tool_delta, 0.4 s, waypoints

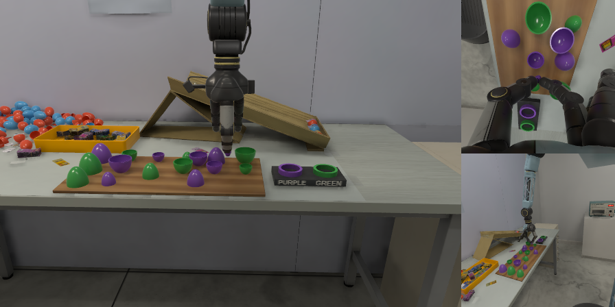R -7 267 786, 0 100 -4, -1 4 100, 2, tips 0 -13 176, 30 119 162, 0 12 178, -30 119 162. Camera 355, 0 35 94, 100 -1 0

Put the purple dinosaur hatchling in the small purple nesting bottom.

R600536489501503566498t500502499i500501500m500497499r500501500
